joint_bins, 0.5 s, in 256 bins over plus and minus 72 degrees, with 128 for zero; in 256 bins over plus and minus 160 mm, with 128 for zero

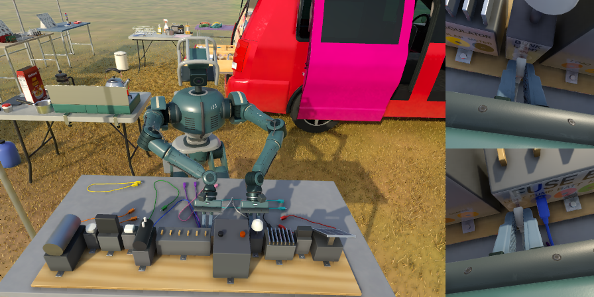R joints 96 10 -119 73 -119 62 95, 643 -77 51, 62 -18 -76, -27 -96 1, 12. L joints 92 21 -114 67 -110 38 49, 691 107 52, 63 -16 -76, -25 -97 -1, 12. Torso joints 310. Base. Camera 1381 -212 894, -83 21 -52, 24 97 2

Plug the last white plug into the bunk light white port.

127 127 128 125 129 127 125 0 127 126 130 122 137 130 118 0 128 128 128 128
